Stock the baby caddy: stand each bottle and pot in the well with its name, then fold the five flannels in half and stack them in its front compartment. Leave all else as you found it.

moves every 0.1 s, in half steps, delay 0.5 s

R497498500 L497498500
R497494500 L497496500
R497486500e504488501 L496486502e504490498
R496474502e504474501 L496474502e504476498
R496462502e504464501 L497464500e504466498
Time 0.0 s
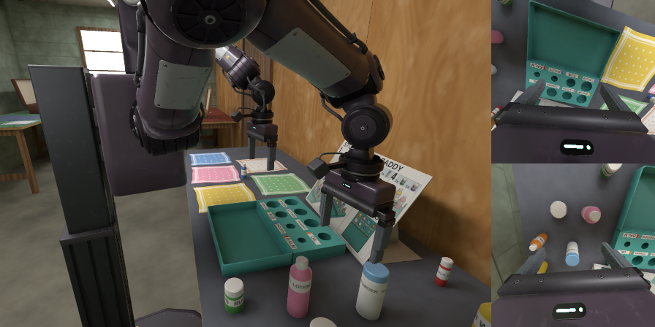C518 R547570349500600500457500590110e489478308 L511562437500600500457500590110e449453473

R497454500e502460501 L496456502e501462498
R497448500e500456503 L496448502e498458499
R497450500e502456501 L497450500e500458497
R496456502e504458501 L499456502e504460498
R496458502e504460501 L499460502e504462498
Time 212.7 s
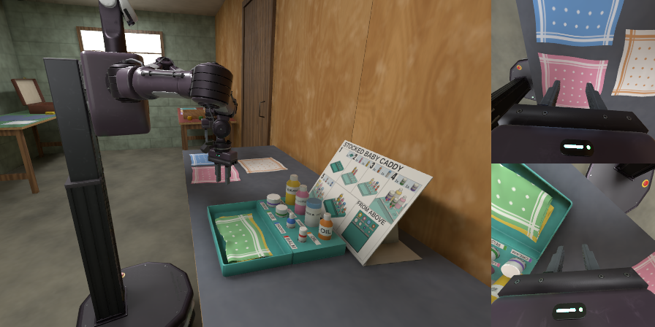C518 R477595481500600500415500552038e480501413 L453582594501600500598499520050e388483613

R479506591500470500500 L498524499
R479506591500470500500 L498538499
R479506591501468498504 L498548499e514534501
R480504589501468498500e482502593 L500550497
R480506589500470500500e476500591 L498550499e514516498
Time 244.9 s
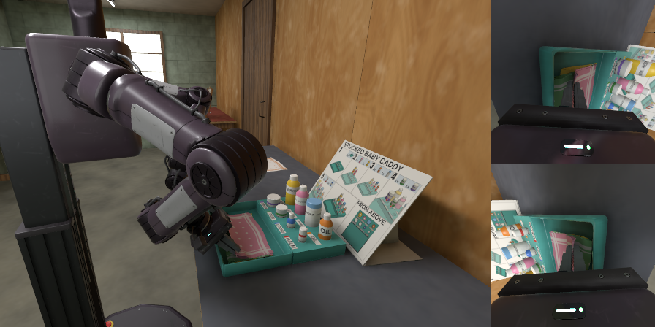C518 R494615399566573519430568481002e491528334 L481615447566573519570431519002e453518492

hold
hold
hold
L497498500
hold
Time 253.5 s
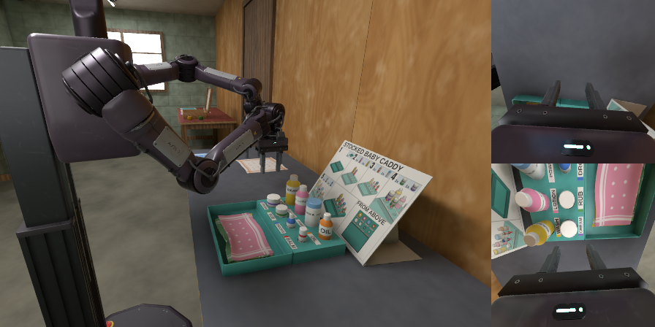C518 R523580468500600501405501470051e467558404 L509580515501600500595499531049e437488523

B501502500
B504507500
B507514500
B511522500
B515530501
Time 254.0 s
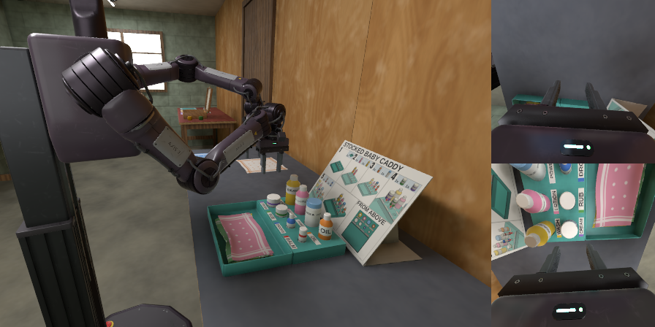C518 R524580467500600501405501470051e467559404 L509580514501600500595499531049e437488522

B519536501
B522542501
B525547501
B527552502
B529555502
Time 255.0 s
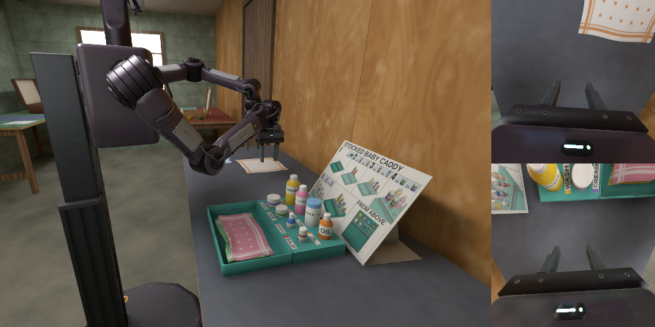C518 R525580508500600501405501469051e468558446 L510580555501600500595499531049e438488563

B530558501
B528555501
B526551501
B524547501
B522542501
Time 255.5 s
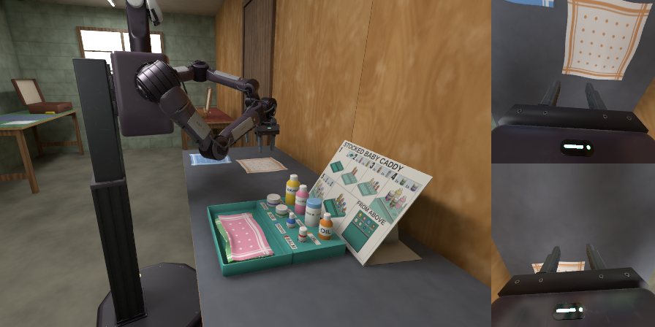C518 R526580548500600501405501469051e469559484 L510580594501600500595499532049e438488601

B519535501
B515528501
B511522501
B507514500
B504507500
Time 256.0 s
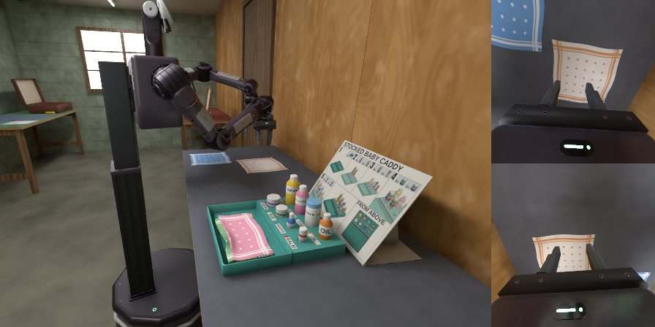C518 R526580579500600500405501468051e470559515 L510580626501600500595499532049e438488633

L498498496502500501500
hold
R500498497
hold
hold
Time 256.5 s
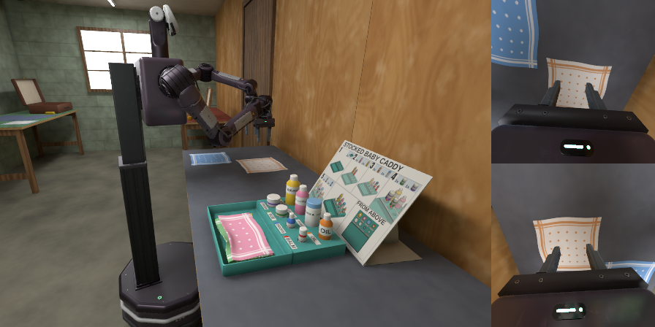C518 R526580591500600500405501468051e470559527 L510580638501600500595499533049e438487645

hold
hold
hold
R501510496 L501508496
R504524495 L505522497
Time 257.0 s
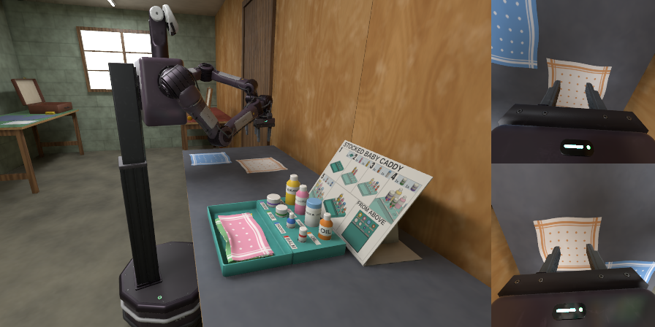C518 R526580591500600501405501468051e470559527 L510580638501600501595499533049e438488644

R509540495 L508536496
R513552493500502500500 L511546496500502500500
R515566491 L515560494
R517576491500502500500 L518572494500502500500
R516582492500502500500 L519578492
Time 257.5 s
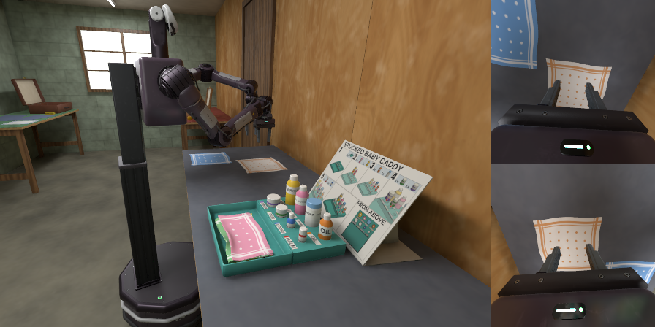C518 R526583591500600501405501468051e470559527 L511582638501600500595499532049e440489643

R513582493500502500500 L518580494500502500500
R508572493 L512572494
R504558495 L505560497
R500544497 L500546497501500498500
R498532499 L497536498
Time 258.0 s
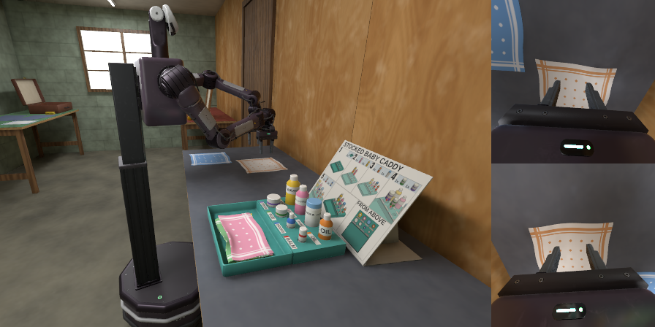C518 R531602589500600500405500470051e468561525 L516600637500600500595500531049e446501636

R498520499 L496524499
R498512499 L496516499
R498510499 L497510498
R498510499 L497508498
R498510499 L496504499
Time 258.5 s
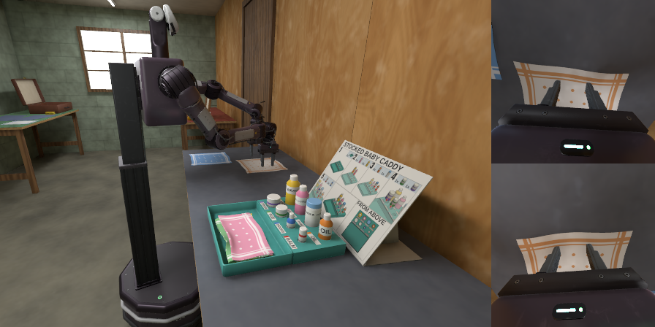C518 R533618589500600500404500470051e467561525 L518617636500600500595500530049e450513628

R498510499 L494500498
hold
R497502498501500498497
R497502498500500500496
R497502498500500500509
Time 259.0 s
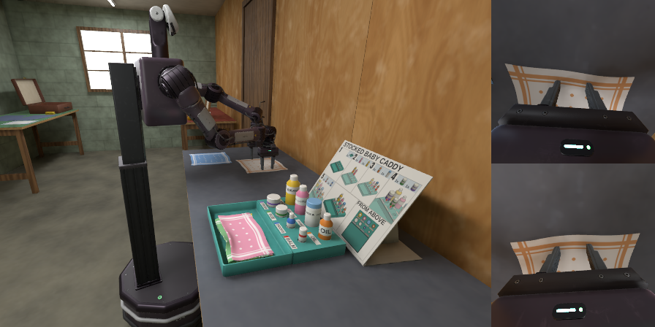C518 R533621589500600500404500470051e467561526 L518620636500600500595500530049e451516625

hold
hold
hold
hold
hold
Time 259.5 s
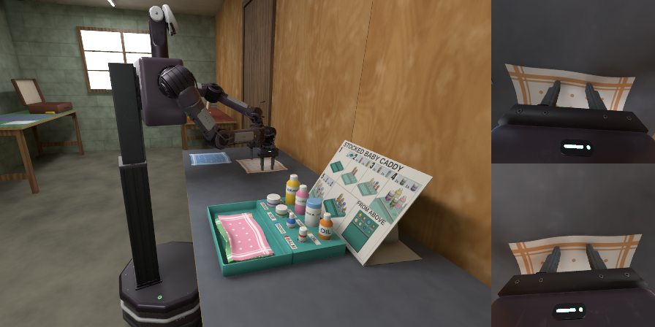C518 R533622589500600500405500470049e467561526 L518620636500600500595500530049e451516626

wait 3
L493496499
hold
hold
L494498498
hold
R497502498500502500496
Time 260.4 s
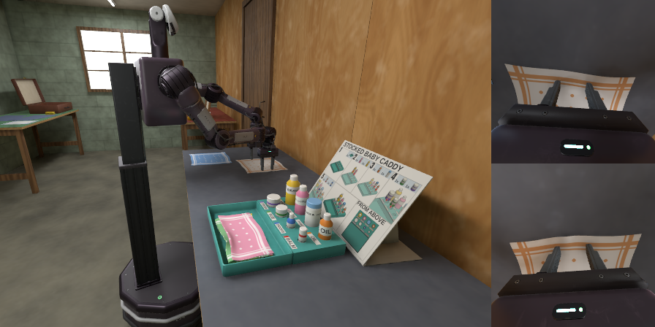C518 R533622589500600500405500470050e467561526 L518620636500600500595500530049e451516626

hold
R498504499
R498504499500500500495
hold
hold
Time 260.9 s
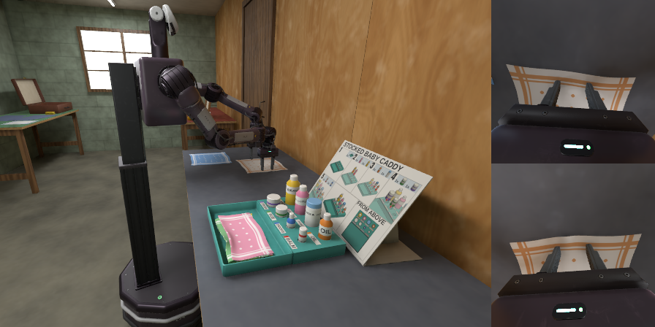C518 R533622589500600500404500471050e467561526 L518620636500600500595500530049e451516626

R497504498503500500496
hold
R498504496500500500500
hold
R497504498500500500496
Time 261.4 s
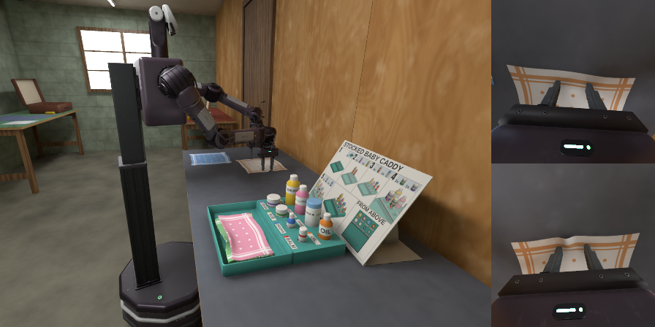C518 R533622589500600500404500471042e467561526 L518620636500600500595500530049e451516626

hold
hold
hold
R498504496500500500495
hold
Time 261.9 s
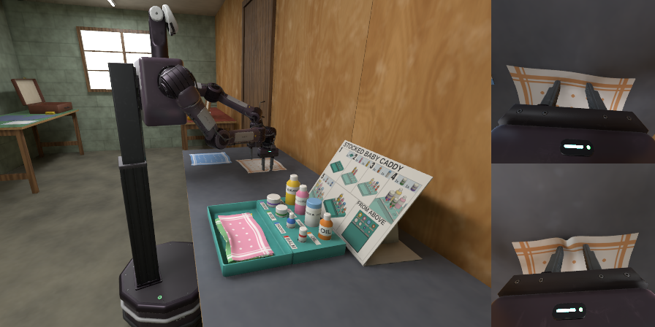C518 R533622589500600500404500471035e467561526 L518620636500600500595500530049e451516626

hold
hold
R500504497500500500495
hold
hold
hold
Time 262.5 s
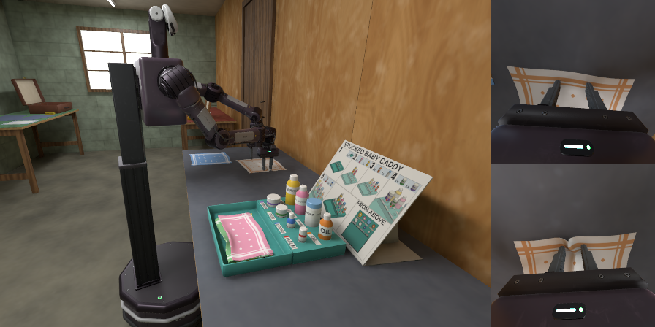C518 R533622589500600500404500471030e467561526 L518620636500600500595500530049e451516626

R497504498501500498496
hold
hold
hold
R498504496500500500496
hold
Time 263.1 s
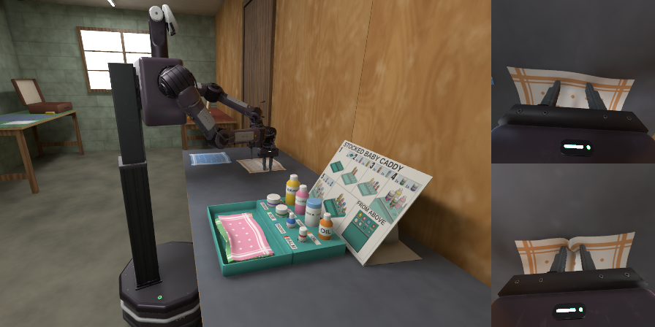C518 R533622589500600500404500470022e467561526 L518620636500600500595500530049e451516626

hold
hold
R500504497500500500495
hold
hold
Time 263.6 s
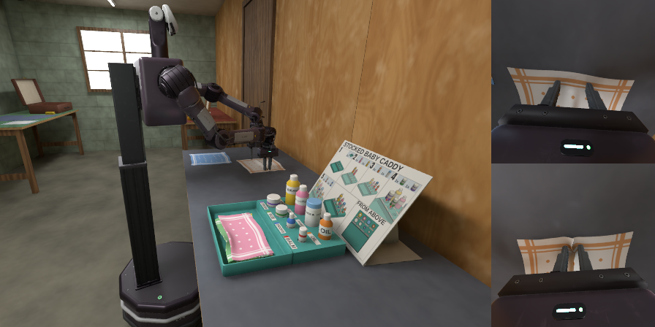C518 R533622589500600500405500470018e467561526 L518620636500600500595500530049e451516626

hold
R500504497500502500496
hold
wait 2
R498504496501500498497
hold
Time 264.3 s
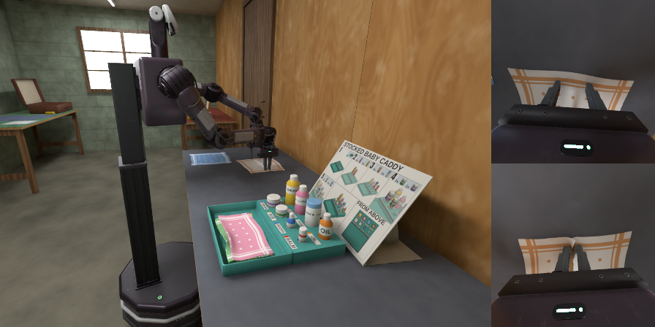C518 R533622589500600500404500470010e467561526 L518620636500600500595500530049e451516626

R498504496500500500503
hold
R498504496500500500495
hold
hold
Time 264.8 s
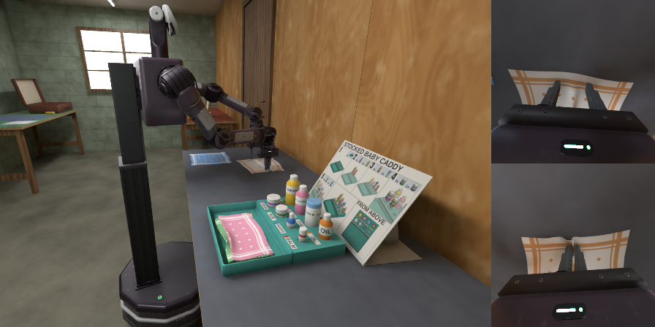C518 R533622589500600501404500471005e467561526 L518620636500600500595500530049e451516626

hold
hold
hold
hold
hold
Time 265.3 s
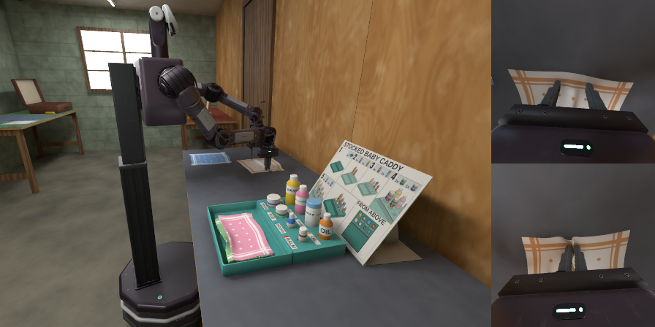C518 R533622589500600501404500471002e467561526 L518620636500600500595500530049e451516626

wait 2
L496502499
L496506499
L495506496
L497504498
L497504498
L495504496
hold
L495502496500500500497
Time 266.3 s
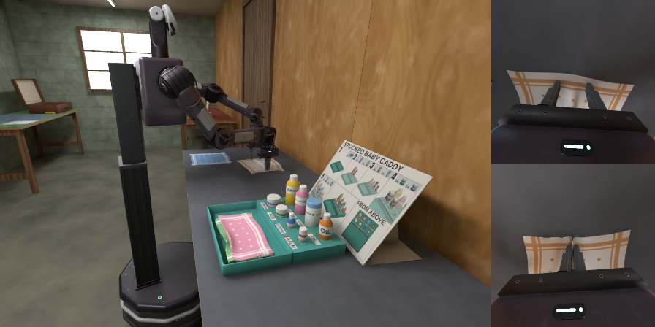C518 R533622589500600500404501471002e467561526 L518621636500600500595500530049e451517626

L495502496500500500497
hold
hold
hold
L495502496500500500497
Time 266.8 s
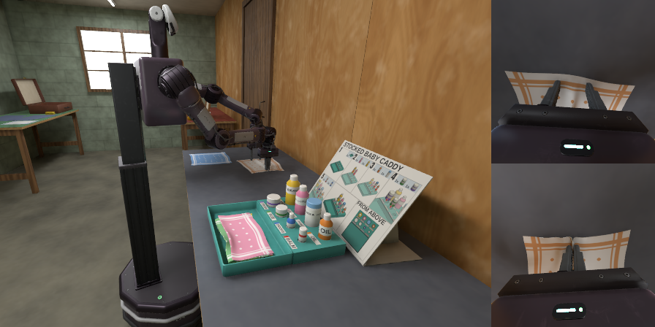C518 R533622589501600501404501471002e467561526 L518622637500600500595500530049e451518625

L495502496500500500495
hold
L495502496500500500496
hold
hold
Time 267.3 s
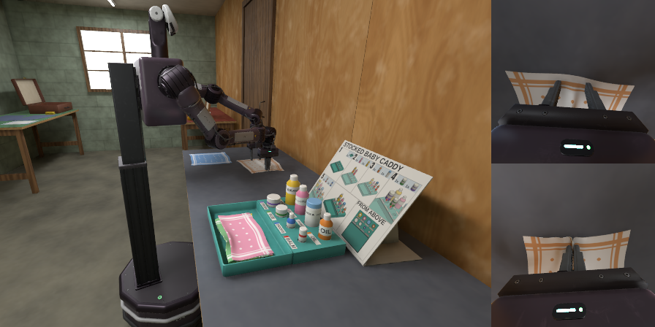C518 R533622589500600501404501471002e467561526 L518622637500600501595500530044e451518624

L494502498498500499495
hold
hold
hold
L494502498500500500496
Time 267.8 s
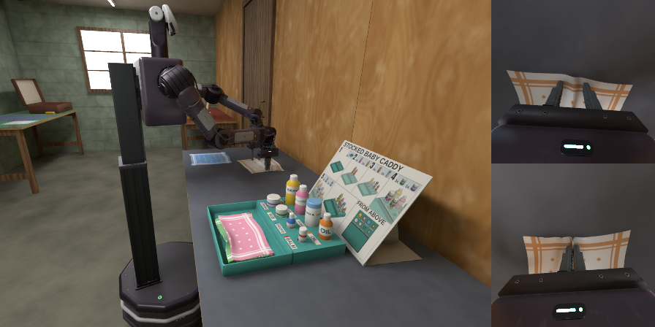C518 R533622589500600501404501471002e467561526 L518622637500600501595500530038e451518624

hold
hold
hold
L494502498500500500496
hold
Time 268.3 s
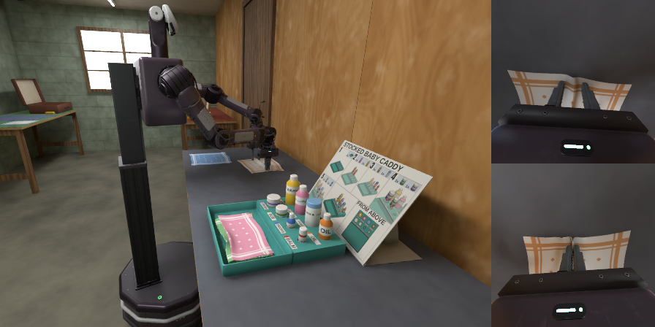C518 R533622589500600501404501471002e467561526 L518622636500600500595500530030e451518625

hold
hold
L494502498500500500495
hold
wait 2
L495502496500500500496
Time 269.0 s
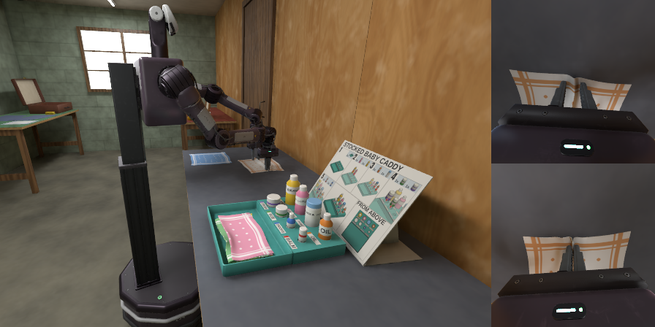C518 R533622589500600501404501471002e467561526 L518622636500600500595500530026e451518625

hold
hold
hold
L494502498500500500495
hold
hold
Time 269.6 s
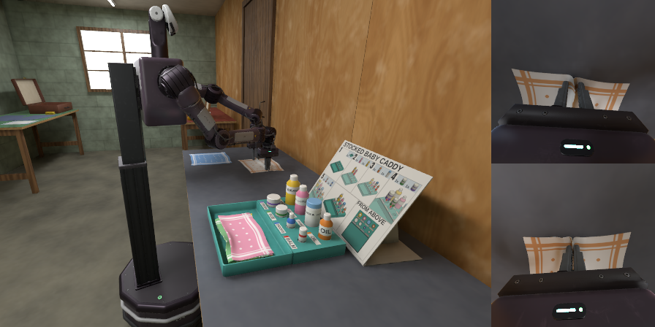C518 R533622589500600501404501471002e467561526 L518622636500600500595500530018e451518625

hold
L494502498500500500496
hold
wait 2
L495502496500500500497
hold
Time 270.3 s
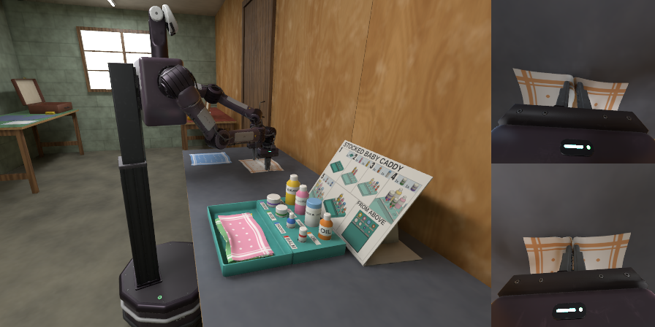C518 R533622589500600501404501471002e467561526 L518622637500600500595500530010e451518625

L494502498500500500504
hold
L494502498500500500495
hold
hold
hold
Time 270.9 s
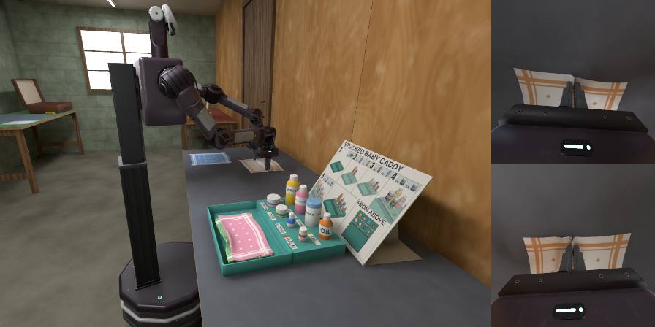C518 R533622589500600501404501471002e467561526 L518622637500600500595500530004e451518625

hold
hold
hold
hold
hold
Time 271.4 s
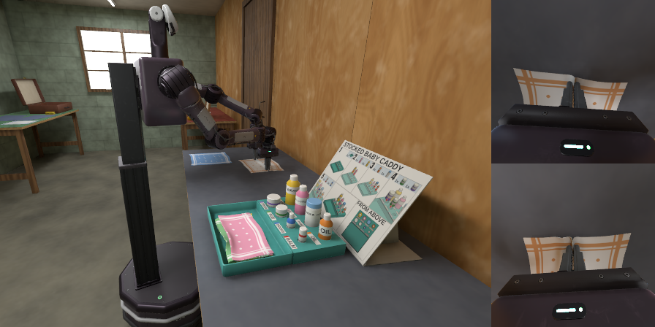C518 R533622589500600501404501471002e467561526 L518622637500600500595499530002e451518625

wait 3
Re511496496
hold
Re517494495
hold
Re521488499
Re526484500
Re524484501
Re526482503
Re530478504
